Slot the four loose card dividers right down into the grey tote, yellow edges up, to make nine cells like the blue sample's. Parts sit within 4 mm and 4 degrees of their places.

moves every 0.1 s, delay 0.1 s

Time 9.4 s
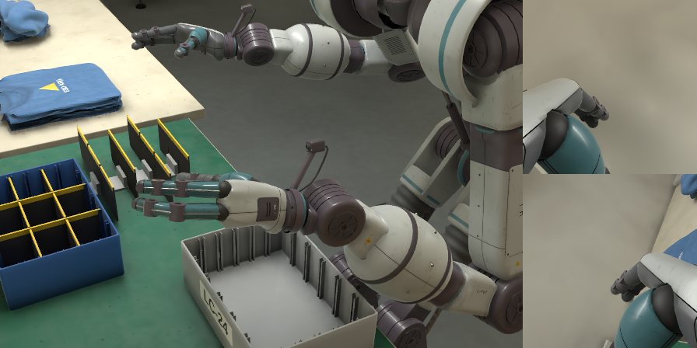C532 R443642619438494422421500562119t521486652i530630654m506630655e602673678 L470629446404499527525540588119t521513652i530370654m506370654e614712482

hold
R499498501e501510487 L500497500
R499493501e501525465 L500491500e495495507
R500484500e500531448 L500483500e492489511
R501477498500500501500e497518455 L500476500500500501500e491483512
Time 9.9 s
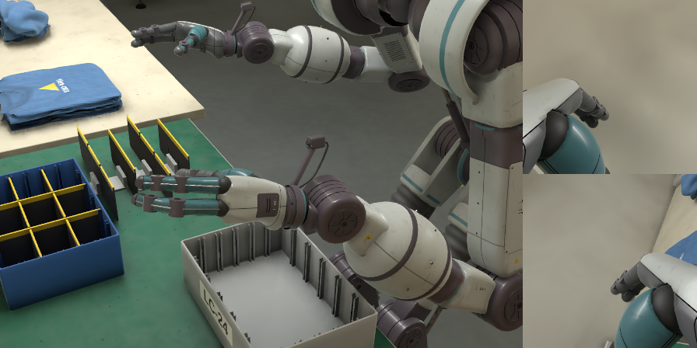C532 R442640619438494422422500562119t521486652i530630654m506630655e603677672 L470627446404499527525540588119t521513652i530370654m506370654e613711483

R501470498e494502473 L500470500e490479509
R500470499e494492486 L500469500e490478508
R500473500499500500500e496487492 L500472501499500500500e494477507
R500477500e498484494 L500476500e498476506
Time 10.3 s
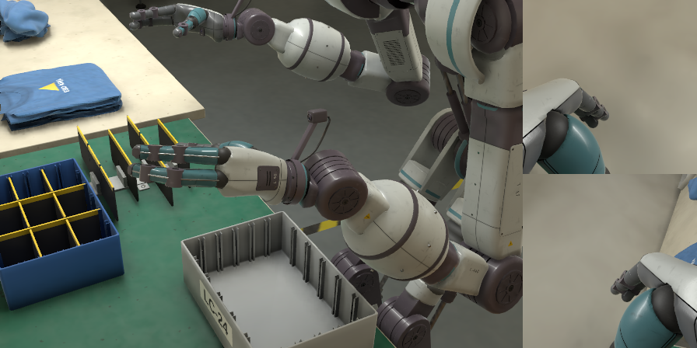C532 R442628619438493422422499562119t521486652i530630654m506630655e601681658 L470614446404498527524540588119t521513652i530370654m506370654e609704487

R500478500e498484494 L501478500e500476506
R500476500e497486493 L501475500e498476506
R500476500e497486492 L500476500e498476506
R500479501e498485493 L500478500e500475506
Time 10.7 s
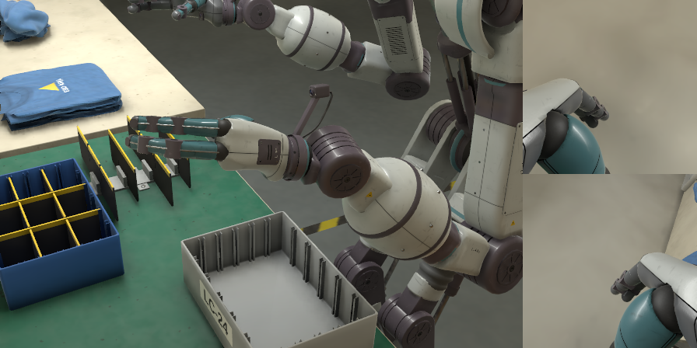C532 R442619619438493422422499562119t521486652i530630654m506630655e599675656 L470604446404498527524541588119t521513652i530370654m506370654e608694489

R500479501500500501500e498486492 L500479500500500500500e501475507
R501479500e497487491 L500479500e501475507
R501480499501500500500e497488490 L500482500e502475508
R500487500501500498500e498488490 L500489500500500499500e505476509
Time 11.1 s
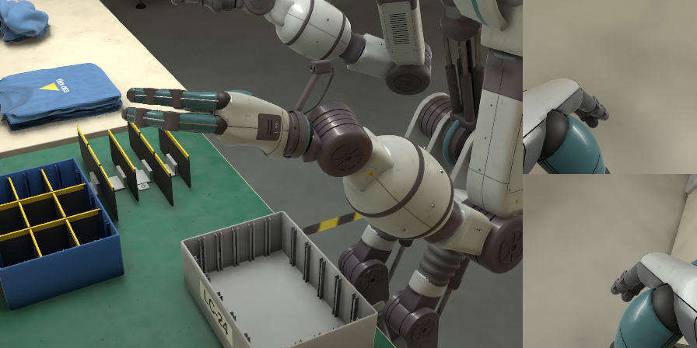C532 R443610619438492422422499562119t521486652i530630654m506630655e598669652 L470595446404498528524541588119t521513652i530370654m506370654e607684492

Re500491491 L500497499501500498500e507481509
R500501500501500498500 L499505499e505491507
R500503500 Le502499504
hold
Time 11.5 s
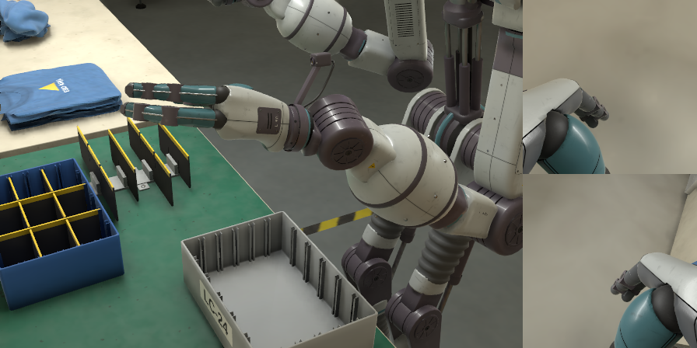C532 R443608619438495422422500562119t521486652i530630654m506630655e599665648 L470595446404499528525540588119t521514652i530370654m506370654e610676495

hold
R500498500
L499500503500500499500t500498501i500502501m500502500
L494504512499501497500t500495501i500506501m500506500e502499495
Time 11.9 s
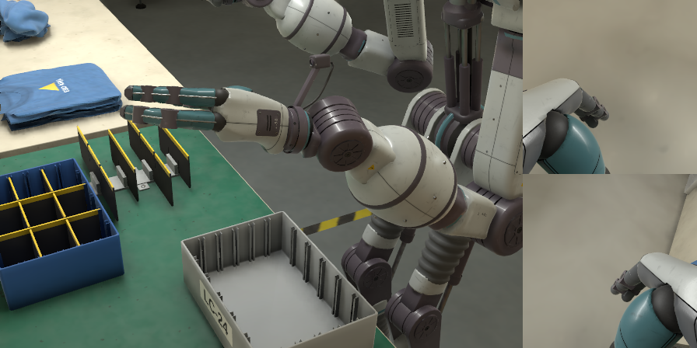C532 R442608619438495422422500562119t521486652i530630654m506630655e598666649 L470595446404499528525540588119t521513652i530370654m506370654e609677495

L488509523498502494500t500492501i500508501m500509500e505498488
L482514533496504492500t500490501i500509500m500511500e506497479
L478517540496505490500t500489500i500509500m500511500e505495473
L476520544495506488500t500489500i500510500m500511500e500494471
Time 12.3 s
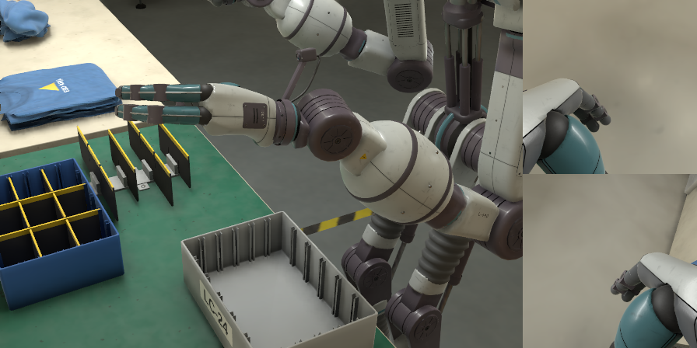C532 R443608619438495422422500562119t521486652i530630654m506630655e598665649 L464600456405509531532540586101t522503653i530381655m506381654e611676492

L476520546495506488500t500490500i500510500m500510500e492495481
L475523546495506488500t500490500i500511500m500510500e487496481
L474521547495505488500t500489500i500511500m500511500e482495482
L475521546495505488500t500490500i500511500m500511500
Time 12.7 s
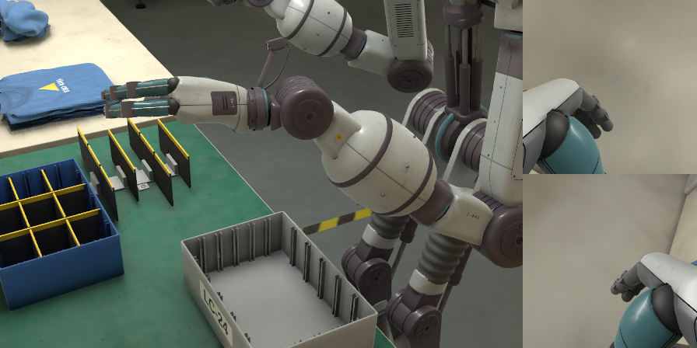C532 R443608619438495422422500562119t521486652i530630654m506630655e598666648 L454610475411526537545539580075t522490653i530395655m506394654e608675484

L475519546496506488500t500490500i500511500m500511500e473495493
L475521546496506488500t500491500i500511500m500511500e471492484
L474521545495506488500t500491500i500511500m500511500e468492485
L474521545495506488500t500491500i500511500m500511500e465489482
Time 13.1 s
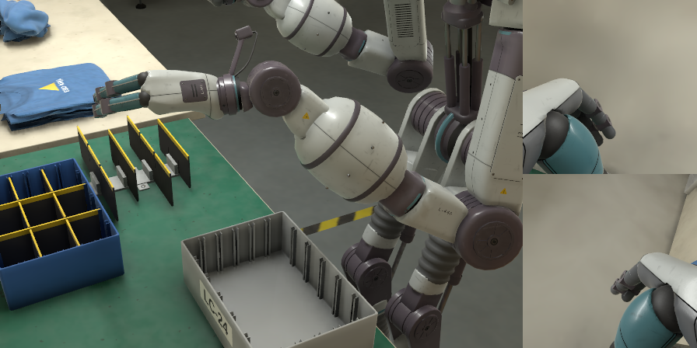C532 R442608619438495422422500562119t521486652i530630654m506630655e598666648 L444619494419542541556536575049t522478653i530409655m506409655e598673481

L474521546496506488500t500490500i500506500m500505500e462487484
L474520546495506488500t500490500i500506500m500505500e459483479
L474521547495506487500t500499499i500503499m500502499e456480480
L474521546495506488500t499500500i500502500m500501500e453476480
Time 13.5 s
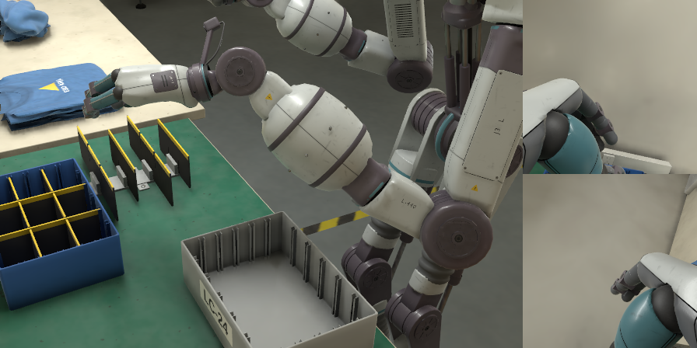C532 R443608619438495422422500562119t521486652i530630654m506630655e598666648 L433628514431558543567530567028t522466654i530419655m506417655e584668475

L474521546496506488500t500498500i500501500m500502500e450473481
L474522545496506488500t500497500i500502500m500501500e450475491
L473521545496506488500t500499500i500501500m499500500e452480508
L473520547495506488500t500499500i500499500m500501500e455483522
